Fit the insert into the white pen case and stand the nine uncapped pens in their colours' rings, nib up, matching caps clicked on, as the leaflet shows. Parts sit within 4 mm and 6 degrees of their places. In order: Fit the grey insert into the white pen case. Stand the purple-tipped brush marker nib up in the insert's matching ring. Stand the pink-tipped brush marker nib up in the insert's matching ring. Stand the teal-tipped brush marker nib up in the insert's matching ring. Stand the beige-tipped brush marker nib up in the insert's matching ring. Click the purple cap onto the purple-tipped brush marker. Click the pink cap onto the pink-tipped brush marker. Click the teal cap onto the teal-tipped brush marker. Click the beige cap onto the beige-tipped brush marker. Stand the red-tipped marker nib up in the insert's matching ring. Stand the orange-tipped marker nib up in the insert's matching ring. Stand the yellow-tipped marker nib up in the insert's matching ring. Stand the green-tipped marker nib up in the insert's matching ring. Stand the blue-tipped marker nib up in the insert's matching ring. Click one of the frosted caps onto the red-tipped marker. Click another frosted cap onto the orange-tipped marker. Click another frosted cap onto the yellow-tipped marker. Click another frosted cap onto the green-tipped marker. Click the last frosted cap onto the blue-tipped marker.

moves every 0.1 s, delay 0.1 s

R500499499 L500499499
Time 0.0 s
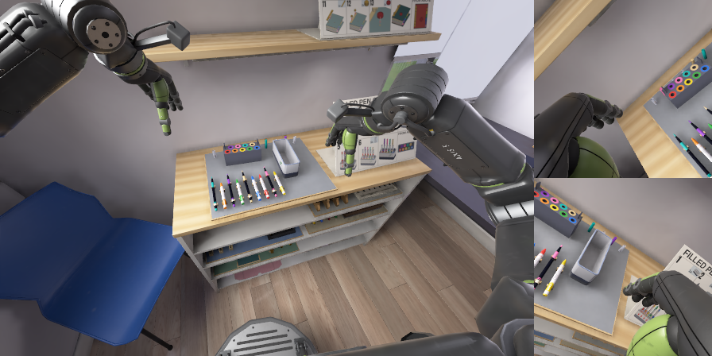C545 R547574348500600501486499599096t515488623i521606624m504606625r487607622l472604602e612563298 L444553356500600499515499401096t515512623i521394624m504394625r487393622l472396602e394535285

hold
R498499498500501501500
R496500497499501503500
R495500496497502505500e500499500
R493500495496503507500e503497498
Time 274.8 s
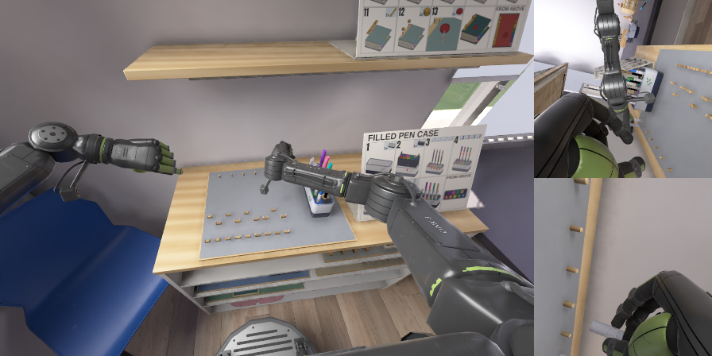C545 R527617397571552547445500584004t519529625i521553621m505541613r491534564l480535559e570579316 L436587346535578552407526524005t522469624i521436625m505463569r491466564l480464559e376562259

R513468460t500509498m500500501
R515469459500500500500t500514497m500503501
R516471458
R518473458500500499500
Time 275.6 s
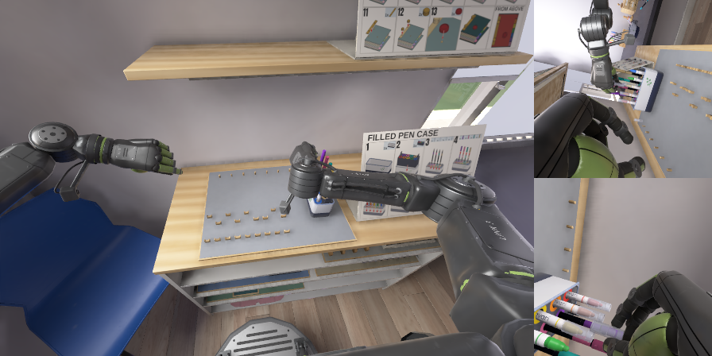C545 R541595363570551549443500582004t518530625i521554622m505543614r491534564l480535559e594571310 L436587346535578552407526524005t522469624i521436625m505463569r491466564l480464559e376562260

R509501485
Rt501510498m500500501
hold
R500499499
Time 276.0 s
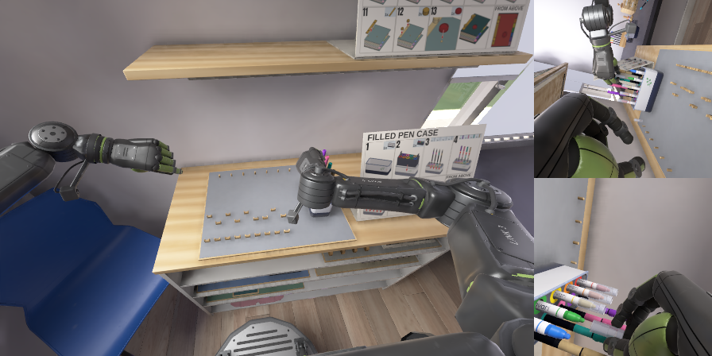C545 R544596358570552549443500582003t518531626i521554622m505544614r491534564l480535559e598571308 L436587346535578552407526524005t522469624i521436625m505463569r491466564l480464559e376562260

hold
hold
hold
hold
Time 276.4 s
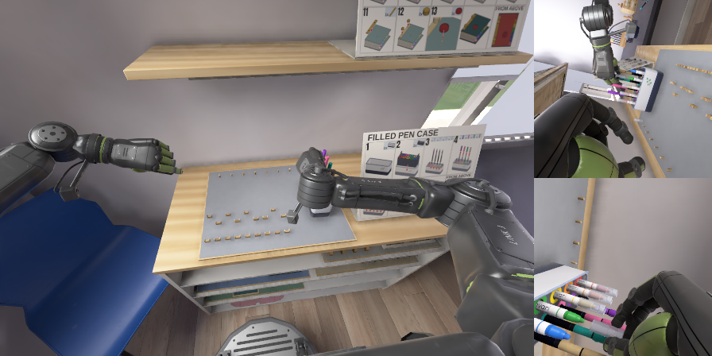C545 R544595358571552548443500582003t518531626i521554622m505543614r491534564l480535559e598571308 L436587346535578552407526524005t522469624i521436625m505463569r491466564l480464559e376562260

hold
hold
hold
hold
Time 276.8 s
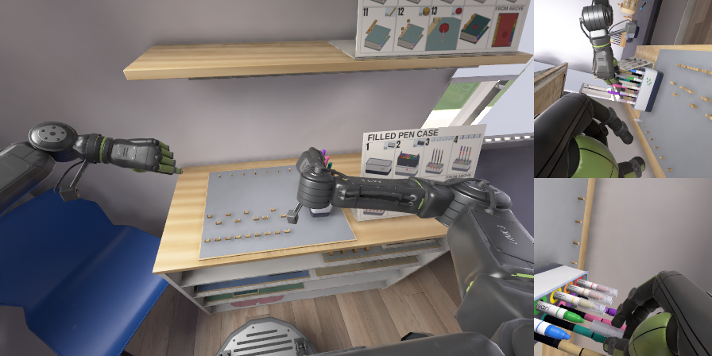C545 R544595358571552548443500582003t518531626i521554622m505543614r491534564l480535559e598571308 L436587346535578552407526524005t522469624i521436625m505463569r491466564l480464559e376562260

hold
hold
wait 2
R500501499
R500503498
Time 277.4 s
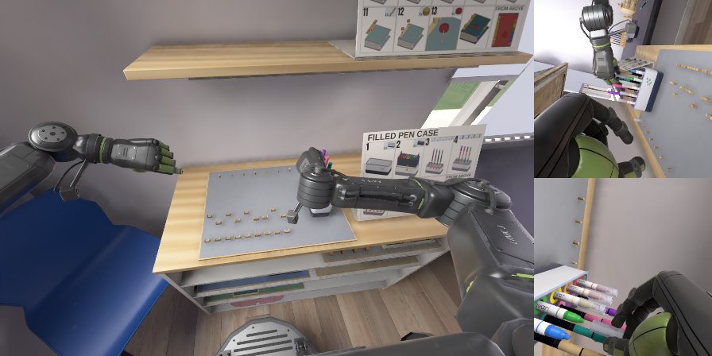C545 R544595358571552548443500582003t518531626i521554622m505543614r491534564l480535559e598571308 L436587346535578552407526524005t522469624i521436625m505463569r491466564l480464559e376562260

R499505498
R499505498
R500505498499500500500
R500504499
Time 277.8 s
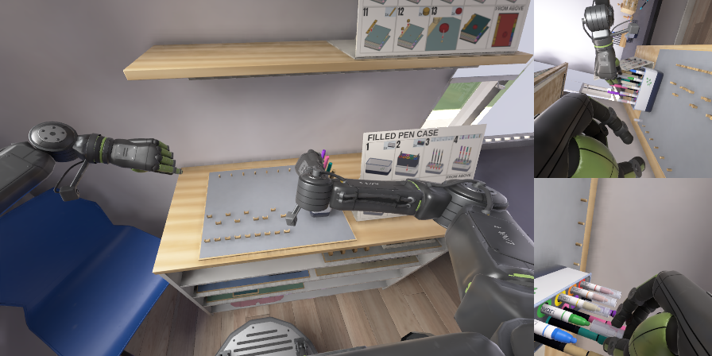C545 R543597357571552548443500582003t518531626i521554622m505543614r491534564l480535559e598573308 L436587346535578552407526524005t522469624i521436625m505463569r491466564l480464559e376562260

R500504499
R501505499
hold
hold
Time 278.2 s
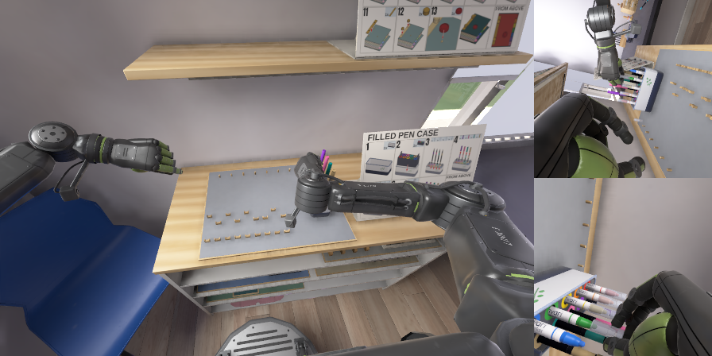C545 R543600357571552548443501582003t518531626i521554622m505543614r491534564l480535559e597574307 L436587346535578552407526524005t522469624i521436625m505463569r491466564l480464559e376562260

hold
R499509499
R499518498
R500517498
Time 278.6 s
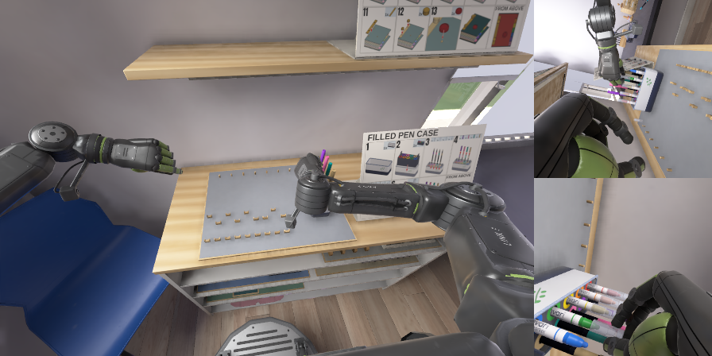C545 R543601357571552548443501582003t518531626i521554622m505543614r491534564l480535559e597574307 L436587346535578552407526524005t522469624i521436625m505463569r491466564l480464559e376562260

R501512499
R502515499t502505498
R503518500t503506497
R504521500t504508497
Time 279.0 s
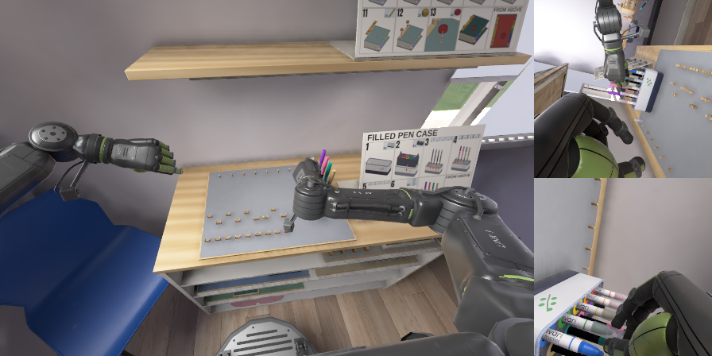C545 R542605358571551549444499583003t517529626i521553621m505542612r491534564l480535559e597577307 L436587347535578552407526525005t522469624i521436625m505463569r491466564l480464559e376562261

R505522499t505513496
R505522498t505517495m500503504
R505521498t504515497m500502503
R505516499e501500499
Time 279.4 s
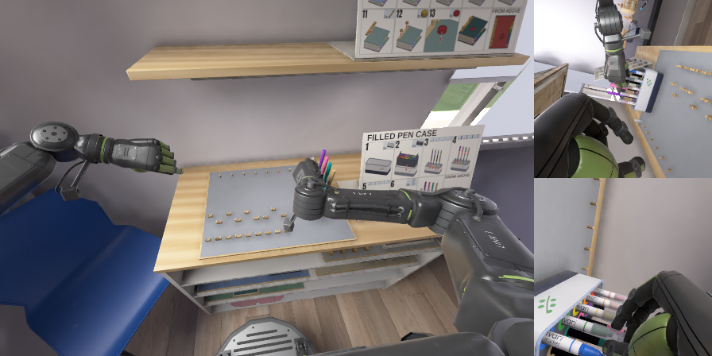C545 R543605359571551550443498582003t518528625i521551620m505540609r491534564l480535559e597577308 L436587347535578552407526525005t522469624i521436625m505463569r491466564l480464559e377562262

R504509499
R504505499
R503503500
R502503499m500501501
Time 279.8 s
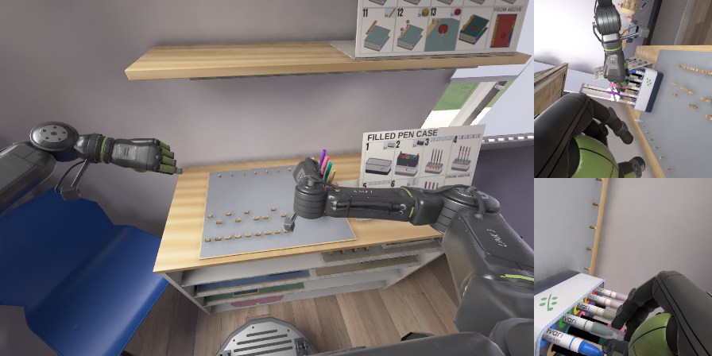C545 R543605358571552548443500582003t519529625i521552621m505541610r491534564l480535559e597576307 L436587347535578552407526525005t522469624i521436625m505463569r491466564l480464559e376562261

R502503498t504513497m500500501
hold
Rt505513497
Rt503494500i500506502
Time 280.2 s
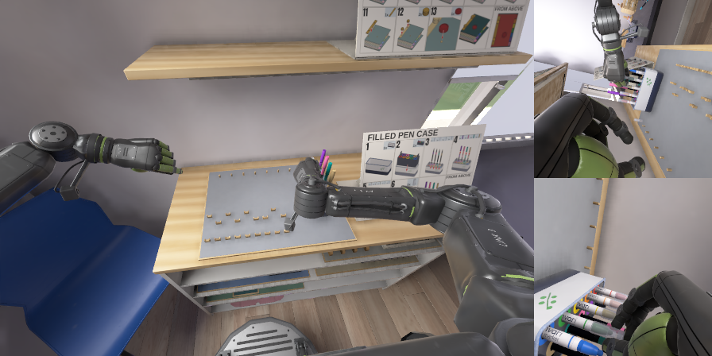C545 R543604358571552548443501582003t519529625i521552621m505542611r491534564l480535559e597575307 L436587346535578552407526524005t522469624i521436625m505463569r491466564l480464559e376562260

Rt503491500i499505501
Rt504492499i499504500
Rt500494499i500504500m500502501
Rt498500500i501506501m500502501
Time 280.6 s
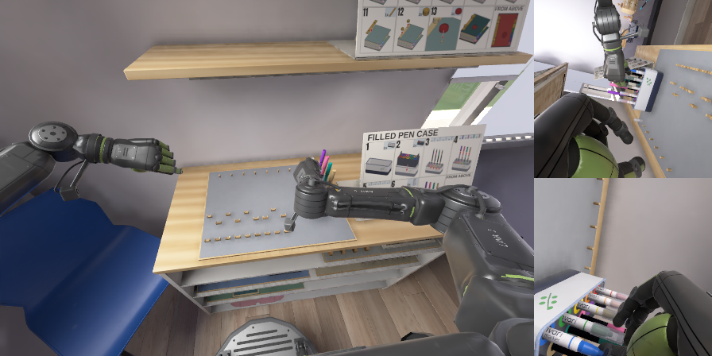C545 R543605358571552548443501582012t523521625i520557622m505540609r491534564l480535559e597575307 L436587346535578552407526524005t522469624i521436625m505463569r491466564l480464559e376562260

Rt497503500
hold
hold
R501502499
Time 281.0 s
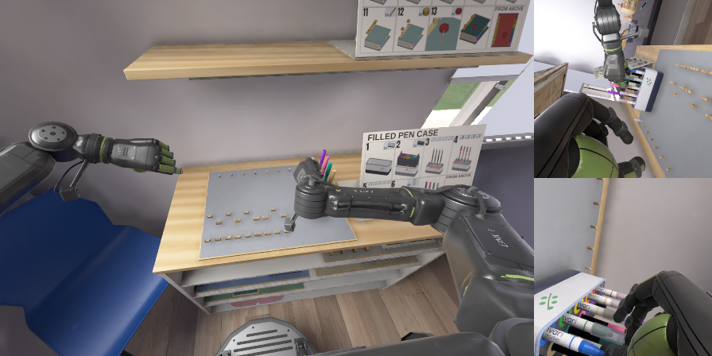C545 R543605358571552548443501582013t520523625i521562623m504540608r491534564l480535559e597576307 L436587346535578552407526524005t522469624i521436625m505463569r491466564l480464559e376562260

Rm501501502
hold
hold
R496491495
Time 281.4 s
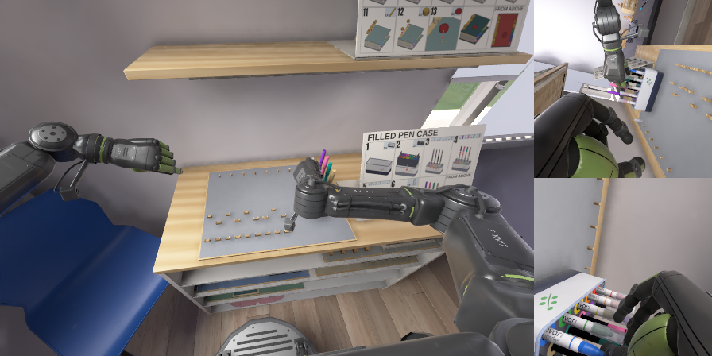C545 R543605358571552548443501582013t520523625i521562623m505539608r491534564l480535559e597576307 L436587346535578552407526524005t522469624i521436625m505463569r491466564l480464559e376562260

R489482494500501500500
R482479510501506500500t500501500i500500501
R479486529500512500500t499502500i500497500
R483497544500515500500t499503500i500496500e458497520
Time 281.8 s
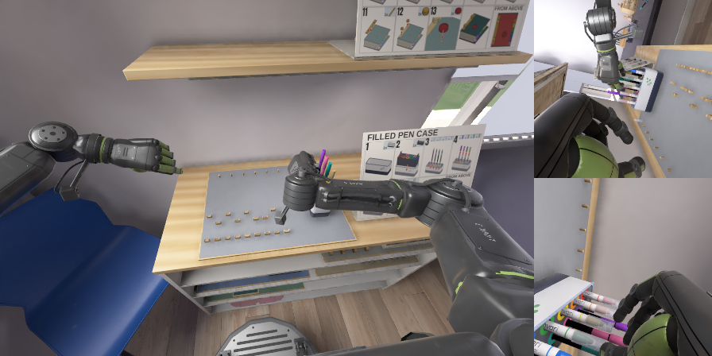C545 R537599360573552544448500586013t520524625i521563623m505541610r491534564l480535559e591575311 L436587346535578552407526524005t522469624i521436625m505463569r491466564l480464559e376562260

R491507551501516500500i500496500e460499515
R500516552501515500500e464501511
R506523549501514500500t500501500i500499501e466504507
R511529545501513500500i500501501e468506504
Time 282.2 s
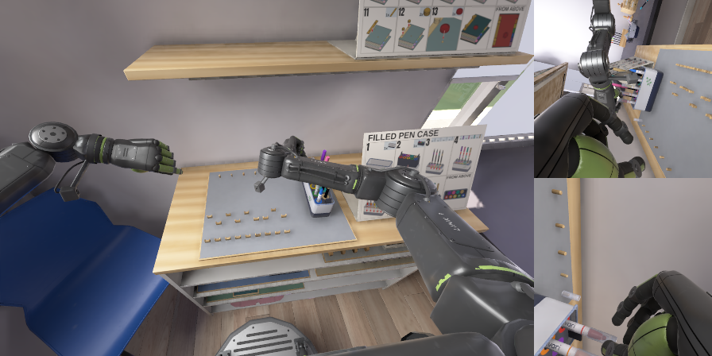C545 R534603380582552525470501595008t519526625i521558623m505541610r491534564l480535559e574575317 L436587346535578552407526524005t522469624i521436625m505463569r491466564l480464559e376562259

R513532542501511500500
R514533537501509500500i500502501
R515531533501509501500
R514528527501507501500
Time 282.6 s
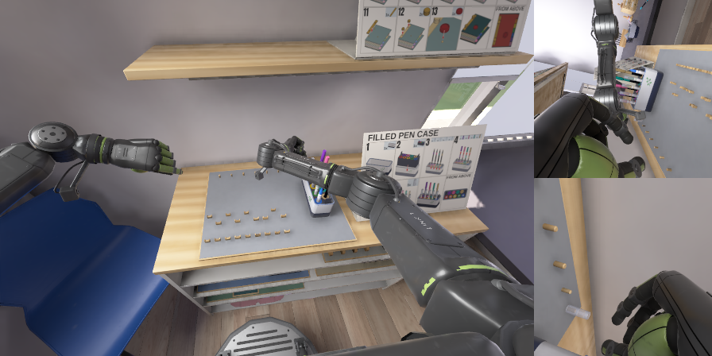C545 R539617397585551511487501599009t519527625i521560625m505541610r491534564l480535559e559577318 L436587346535578552407526524005t522469624i521436625m505463569r491466564l480464559e376562259

R512522521501505500500
R510517515501503500500
R506509508
hold
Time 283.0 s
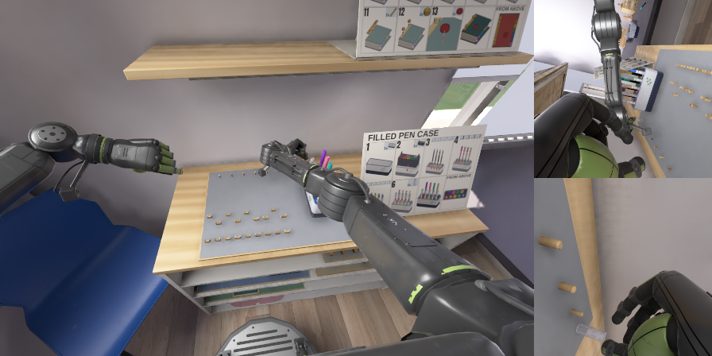C545 R543626405586551504495501600009t519527625i521561625m505541610r491534564l480535559e543577317 L436587346535578552407526524005t522469624i521436625m505463569r491466564l480464559e376562259

hold
R503499498
hold
hold
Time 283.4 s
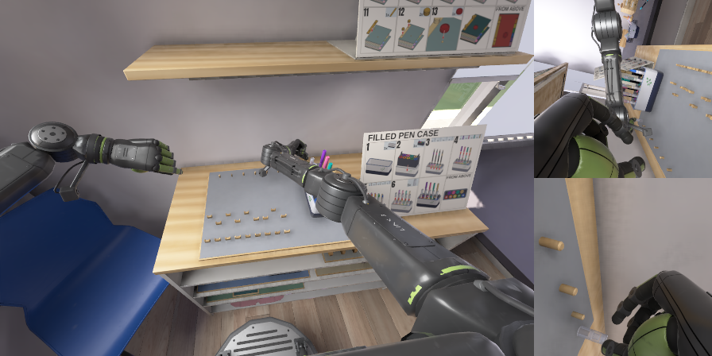C545 R543626406586551505494500600009t519527625i521561625m505541610r491534564l480535559e541578316 L436587346535578552407526524005t522469624i521436625m505463569r491466564l480464559e376562259

R512506500
R522512501
R525514501
R519510500
